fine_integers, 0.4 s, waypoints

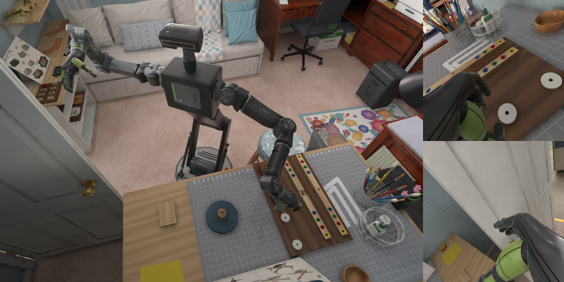R 372 -335 1386, 40 77 -49, 84 -52 -13, 96, tips 15 -12 123, 21 106 124, 4 106 125, -13 107 122, -28 104 102. L 395 649 930, 22 10 -97, 44 -90 1, 33, tips 16 -14 110, 16 -80 110, 6 -43 74, -10 -40 66, -21 -39 59. Base. Camera 854 493 1970, -54 -26 -80, -39 92 -3
37151,-33472,138628,-20503,-10434,-10967,9600,1494,-1203,12306,2111,10563,12425,395,10632,12533,-1255,10667,12163,-2814,10435,10223,39528,64853,92996,-29921,-6987,-3636,3302,1566,-1359,10976,1552,-8020,11037,624,-4301,7379,-999,-4049,6633,-2142,-3920,5949,0,0,0

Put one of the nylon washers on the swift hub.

37106,-33629,138621,-20491,-10435,-10984,9600,1492,-1200,12307,2112,10562,12425,393,10631,12533,-1256,10666,12164,-2815,10434,10224,40519,65415,87537,-30283,-5401,-3729,3319,1557,-1337,10975,1533,-8078,11097,622,-4302,7389,-1003,-4062,6643,-2099,-3884,6014,-3,6,0
